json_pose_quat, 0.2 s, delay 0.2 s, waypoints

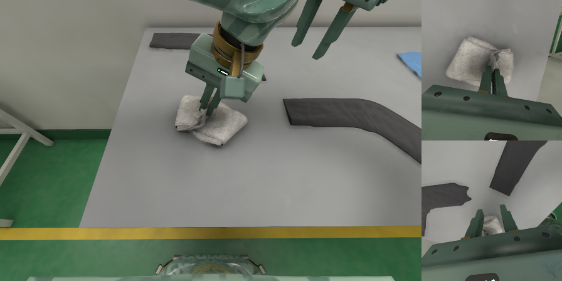R 549 -171 297, -1 3 -100, -80 -60 -1, 35. L 491 7 200, 0 31 -95, 33 90 29, 5. Base. Head 0 60. Camera 256 0 472, 50 0 -87, 0 -100 0
{"right": {"position": [0.549, -0.171, 0.297], "rotation": [0.010, -0.895, 0.445, 0.009], "gripper": 0.035}, "left": {"position": [0.491, 0.007, 0.200], "rotation": [0.026, -0.165, -0.974, -0.154], "gripper": 0.005}, "base": [0.000, 0.000, 0.000], "head": [-0.001, 1.048]}

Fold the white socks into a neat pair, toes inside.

{"right": {"position": [0.549, -0.171, 0.298]}, "left": {"position": [0.487, -0.001, 0.200], "rotation": [0.026, -0.166, -0.974, -0.153], "gripper": 0.003}, "head": [-0.001, 1.046]}
